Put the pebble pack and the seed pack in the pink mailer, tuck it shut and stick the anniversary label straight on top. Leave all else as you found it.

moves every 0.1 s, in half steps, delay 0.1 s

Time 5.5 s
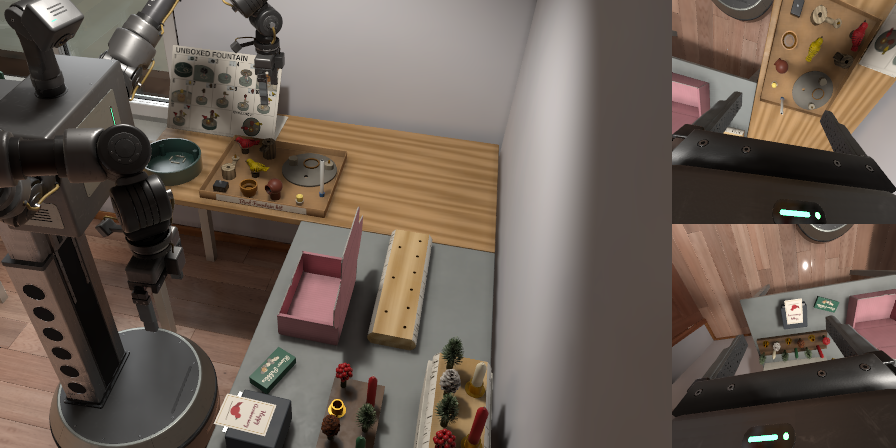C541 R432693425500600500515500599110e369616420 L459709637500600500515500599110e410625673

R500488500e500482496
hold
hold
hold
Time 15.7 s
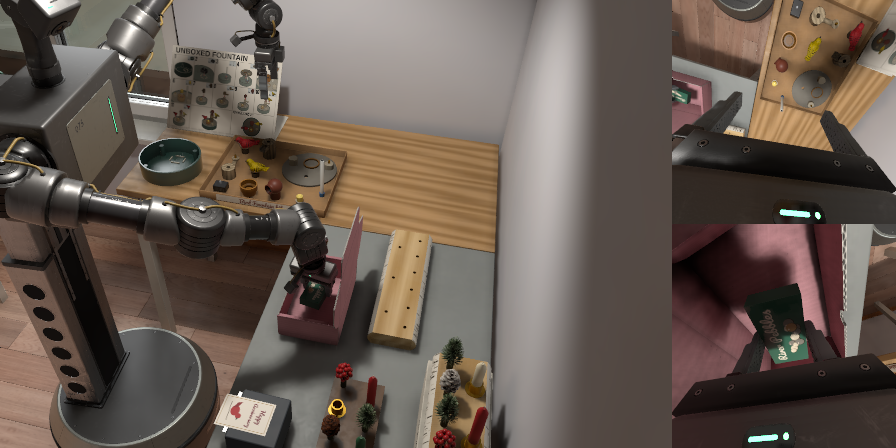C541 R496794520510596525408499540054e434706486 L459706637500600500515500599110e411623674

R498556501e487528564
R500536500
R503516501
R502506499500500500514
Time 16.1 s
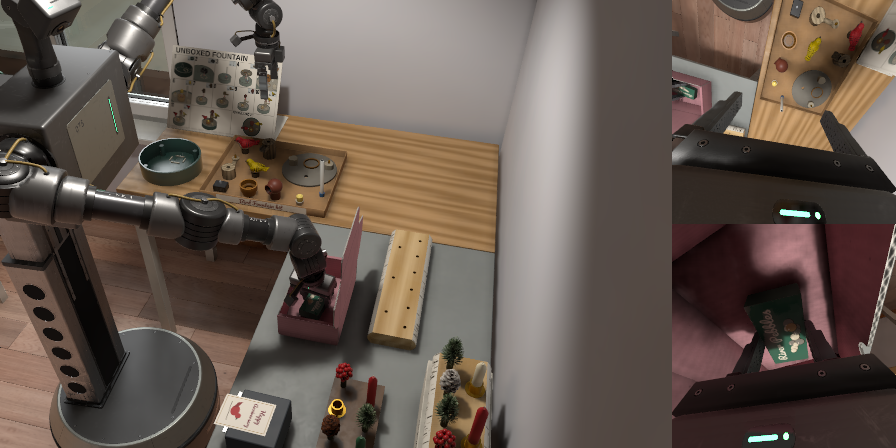C541 R496802520510596525408499540054e432710496 L459706637500600500515500599110e411623674

R502500499
hold
hold
hold
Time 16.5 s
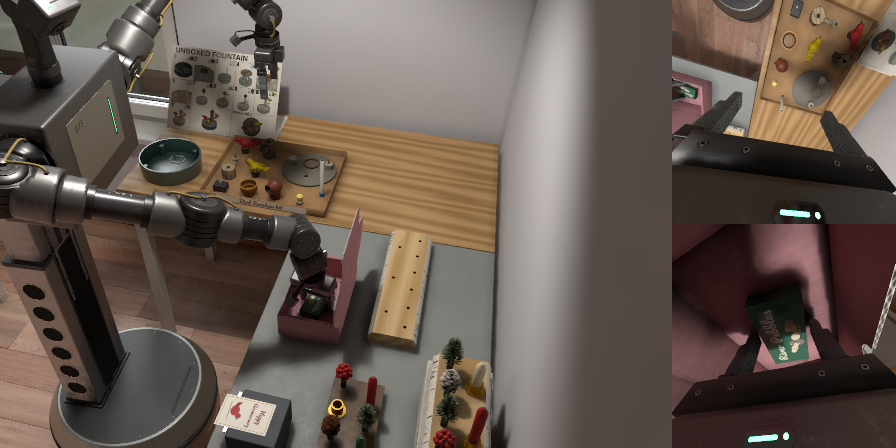C541 R496802520510596525408499540068e432710497 L459706637500600500515500599110e411623674

hold
hold
R499486498e508488467
R500468500
R502444499
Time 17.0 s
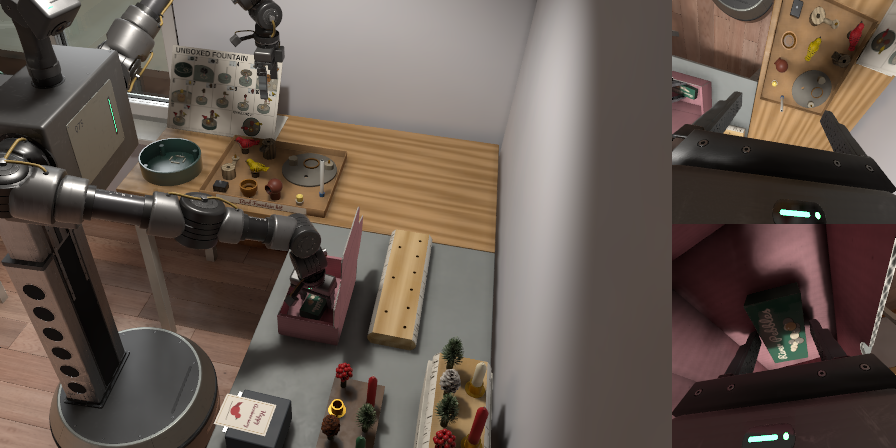C541 R497799520510596525408500540068e433708492 L459707637500600500515500599110e411623674

R498436501501494497500
R498442496499474489500
R496458495496448482500
R491460491492428475500
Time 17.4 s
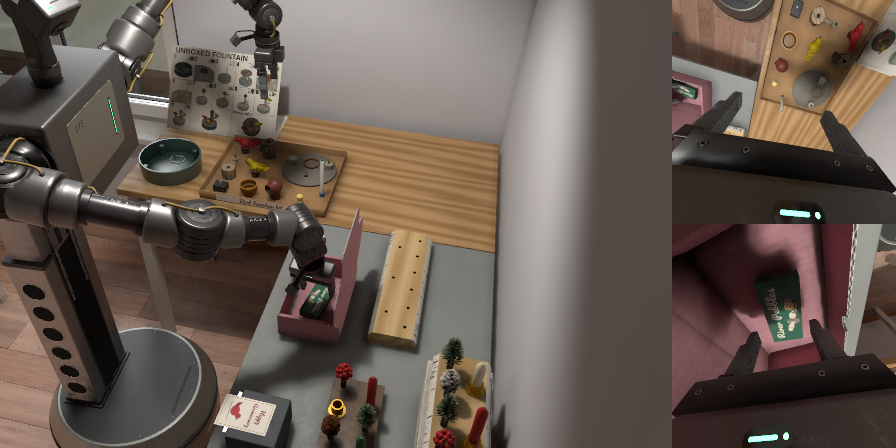C541 R496789520512596526403506525068e435702478 L459706637500600500515500599110e411623674

R487454486491418473509
R481442478489414472500e501444424
R476434474487412473500e500432431
R473426471485412474500
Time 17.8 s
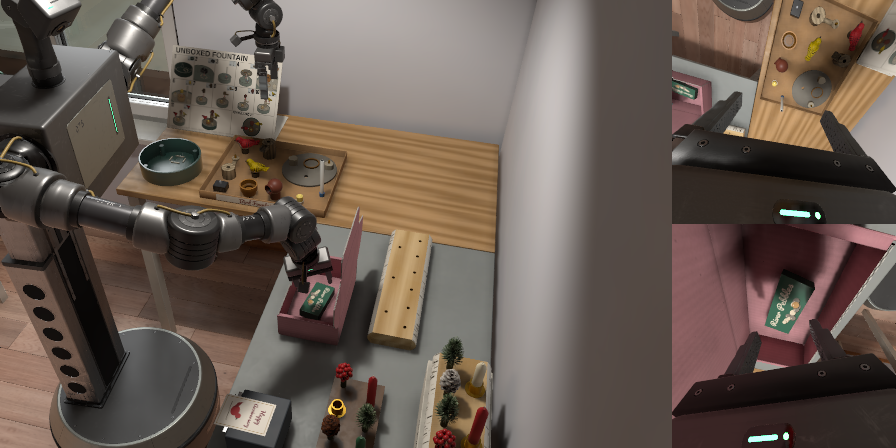C541 R494780517515595526405522476075e435696468 L459706637500600500515500599110e411623674

R469422468484412477500
R468418466484412477500
R465416464482412477500
R464416462481412480500
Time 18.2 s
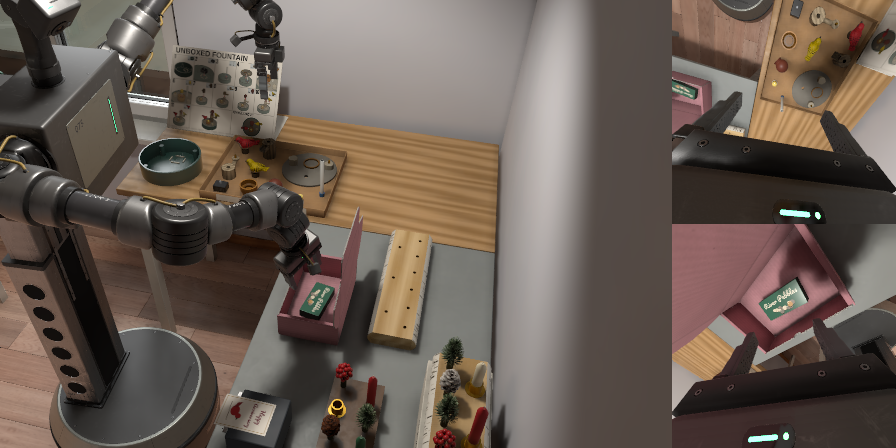C541 R488765511516595525440530426077e434682455 L459706637500600500515500599110e411623674

R464414462481412483500
R464414462479412484500e479406475
R462414463477410484500
R463416465478410486500
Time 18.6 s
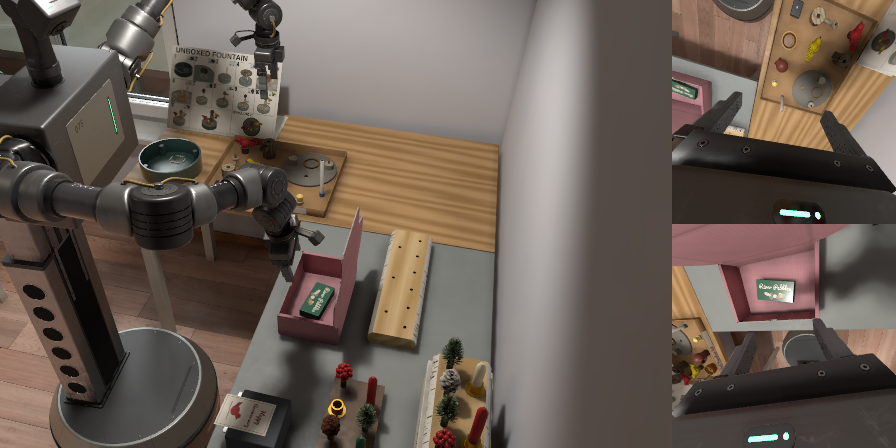C541 R481749504515597521495522403077e430665448 L459706637500600500515500599110e411623674

R465418464480410490500
R465420464479410493500
R466422467480414494500
R471436472482428495500
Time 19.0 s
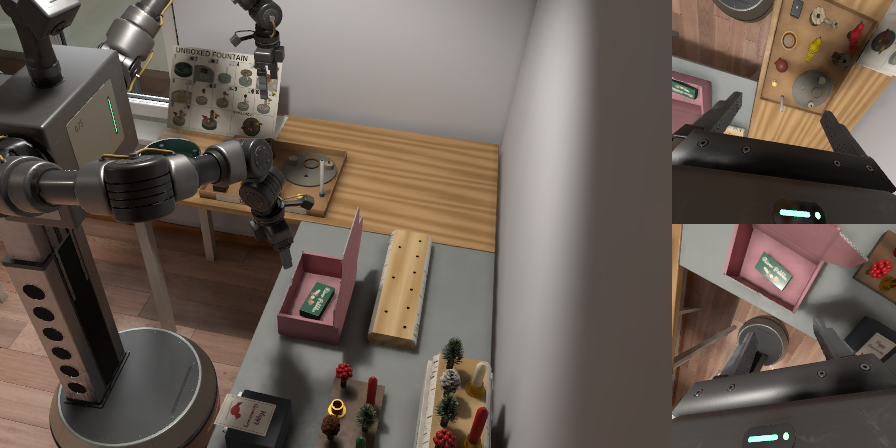C541 R473731496510598514558505419077e424645445 L459706637500600500515500599110e411623674

R479452479488444497500
R488474488494468501500
hold
hold
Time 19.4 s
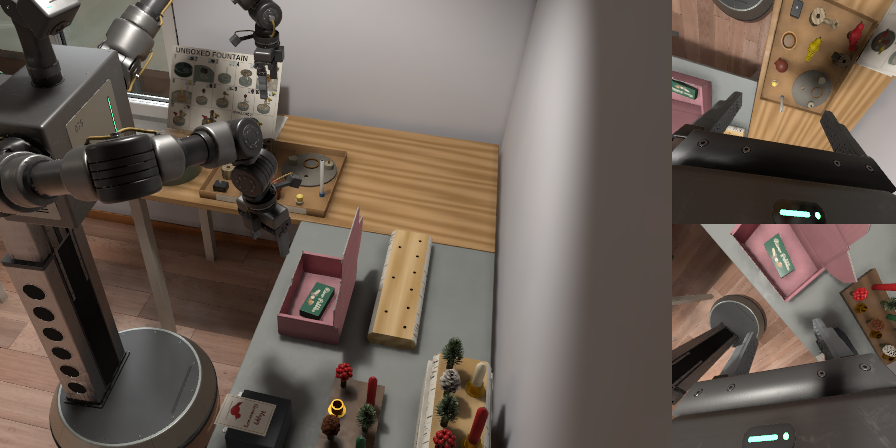C541 R470725493508599511577500436077e421639445 L459706637500600500515500599110e411623674

hold
hold
B502500500
B510500499
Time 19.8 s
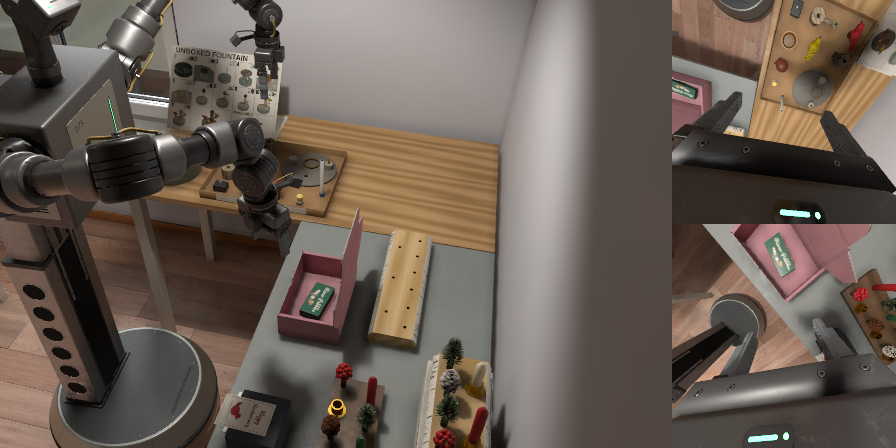C541 R471725493508599511577501436077e421639445 L459706637500600500515500599110e411623674

B521500499
R506504499500500500500 B532500498
B542500497
R510506497 B550500496
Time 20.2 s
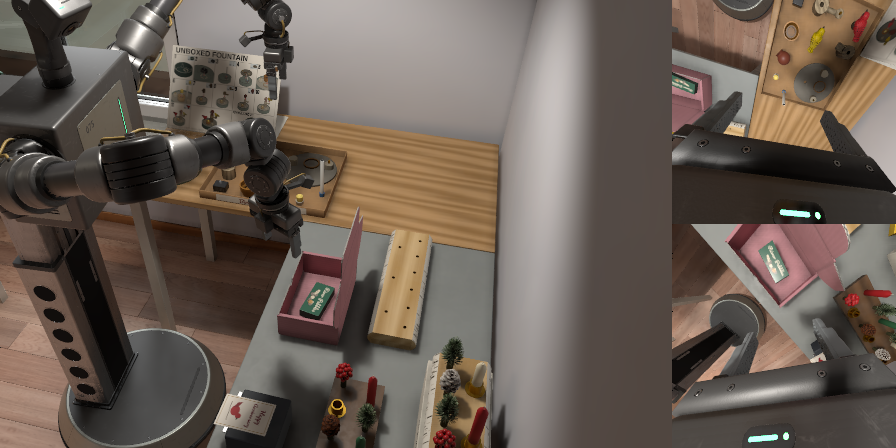C541 R482725491509599511577500436077e433639443 L471706634500600500516500599110e424623671

B558500496
B563500496
B567500495
B569500495
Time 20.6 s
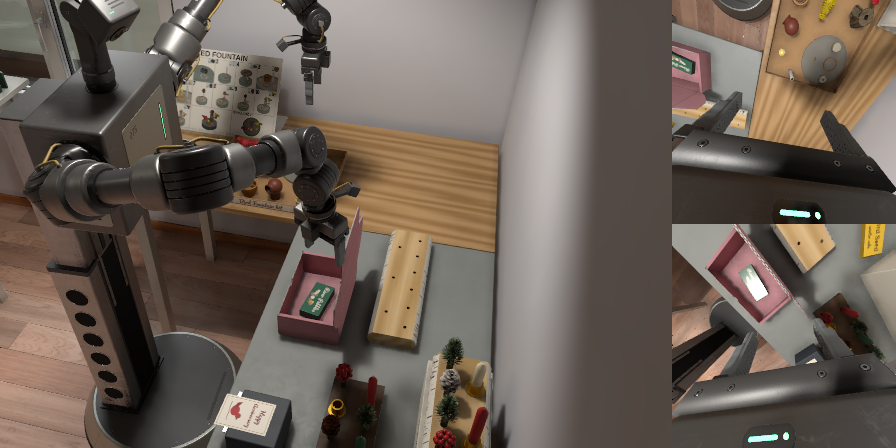C541 R504725486509599511576500435077e450639439 L494706630500600500517500599110e443623668

B569500495
B567499495
B563499495
B558500497
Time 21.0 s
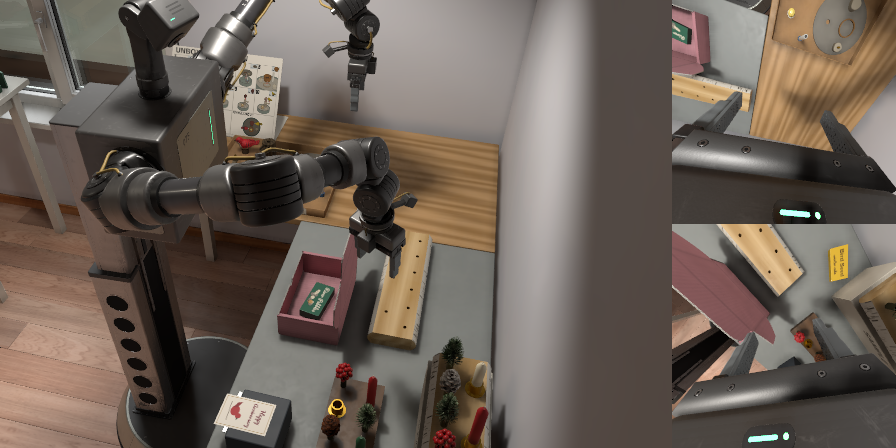C541 R532725478508599510575501434077e477639433 L525707622500600500518500598110e473623662

B551500499
B543500498
B533500497
B522500498
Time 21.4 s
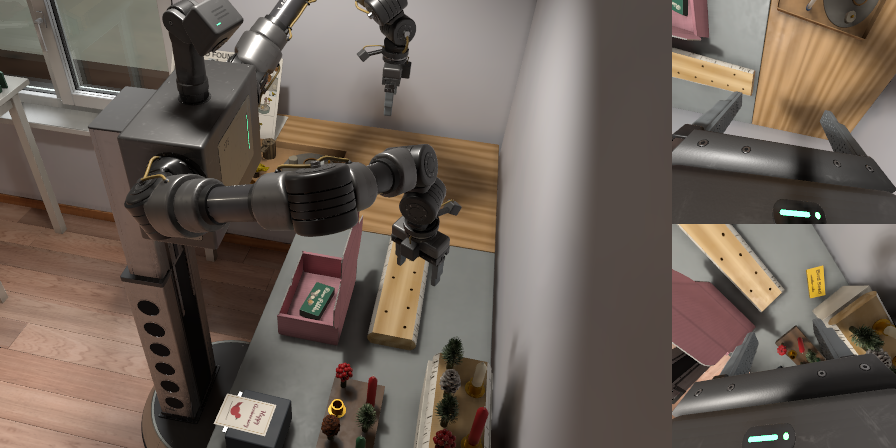C541 R553725473508599511575501433077e501639427 L548707617499600500519500598110e500623656

B510500499
hold
hold
hold
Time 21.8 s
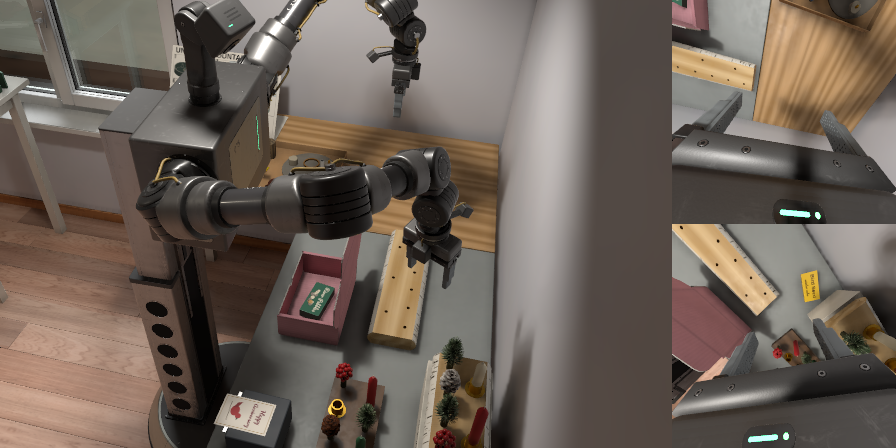C541 R555725473509599510574501433077e503639427 L549706617500600500519500598110e503623655

hold
hold
hold
hold
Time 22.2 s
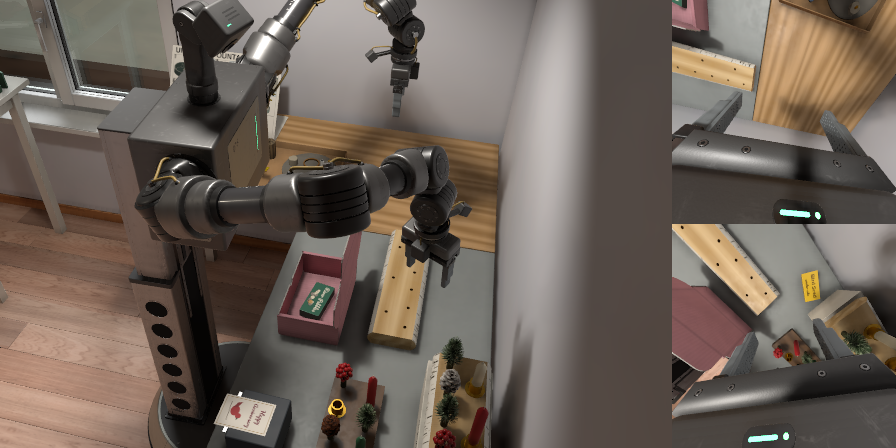C541 R555725473509599510574501433077e503639427 L550707617500600500519500598110e502623655

hold
R505522497
R520548494
R533578489
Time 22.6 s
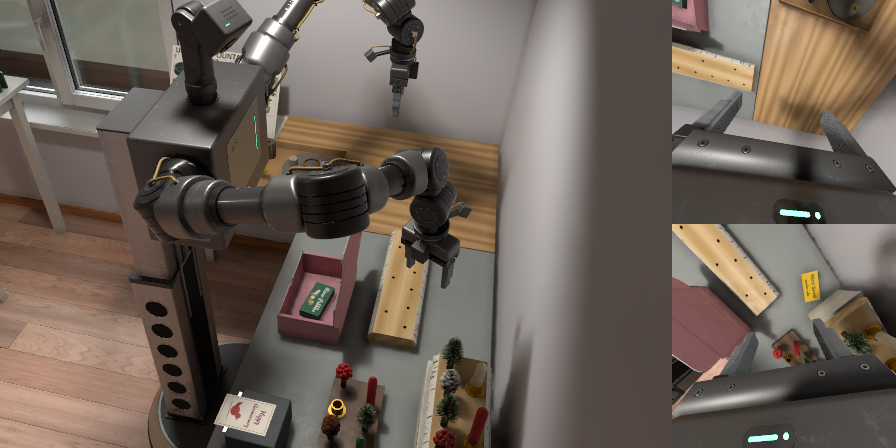C541 R556729472509599510574500433077e505642427 L549706617500600500519500598110e502623655

R540590486
R543600486
R542598485
R543598486
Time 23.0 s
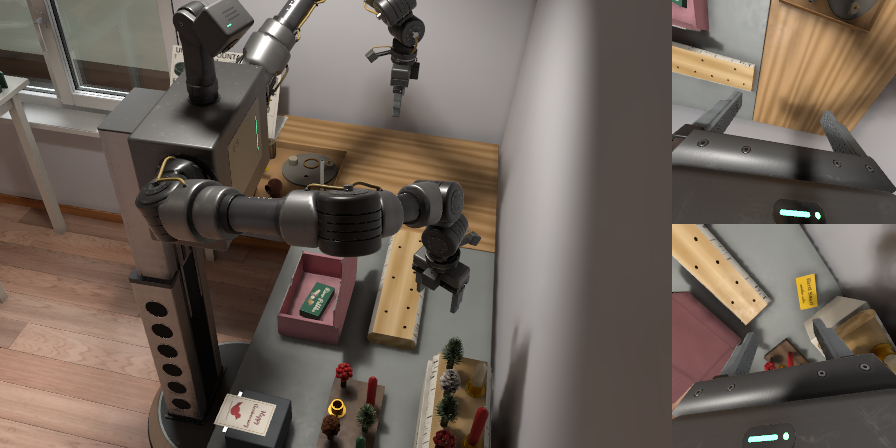C541 R564747470508599511574501433077e511654430 L549706617500600500519500598110e502623655

R544598485
R544600485
R546600484
R544598485
